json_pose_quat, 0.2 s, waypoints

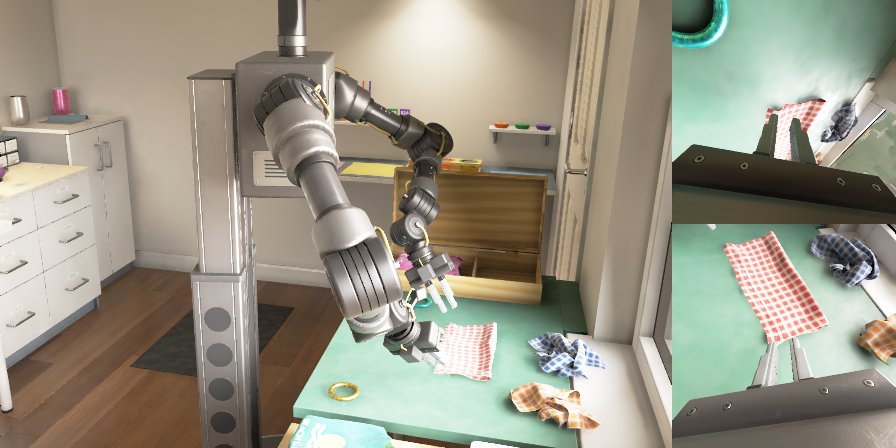R 367 -217 44, 56 43 -70, 81 -47 36, 18. L 419 40 49, 47 -35 -81, 82 -17 55, 18. Base. Camera 209 -1473 742, -4 95 -31, 100 4 1
{"right": {"position": [0.367, -0.217, 0.044], "rotation": [0.025, -0.765, -0.516, -0.384], "gripper": 0.018}, "left": {"position": [0.419, 0.040, 0.049], "rotation": [0.295, 0.761, 0.571, 0.089], "gripper": 0.018}, "base": [0.000, 0.000, 0.000]}

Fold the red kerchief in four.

{"right": {"position": [0.367, -0.218, 0.046], "rotation": [0.029, -0.773, -0.508, -0.378], "gripper": 0.058}, "left": {"position": [0.419, 0.039, 0.050], "rotation": [0.292, 0.765, 0.567, 0.089], "gripper": 0.058}}
